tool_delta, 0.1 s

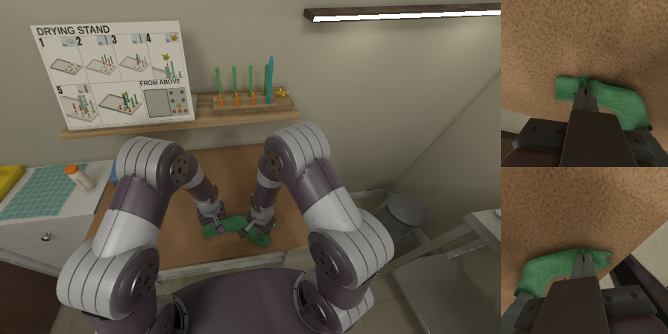R 37 712 301, 0 100 0, 83 0 -56, 3. L -136 712 327, 0 100 0, 94 0 33, 3. Base. Camera 1539, 0 75 66, 100 0 0

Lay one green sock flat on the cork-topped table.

R492505509500500500510 L492495510500500500515 B500500500
